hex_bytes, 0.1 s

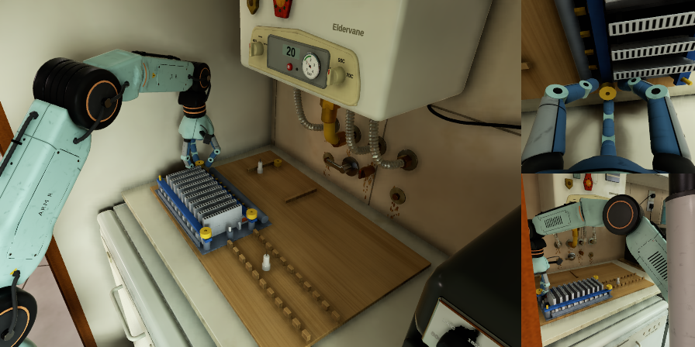R -171 515 884, 0 100 0, -100 0 5, 33, tips 0 -24 146, 22 12 146, -21 13 147. Base. Camera 580, 1 53 85, 100 -1 0

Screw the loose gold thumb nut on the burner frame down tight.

800800800800800800D3C800800800800800800800800800800800800
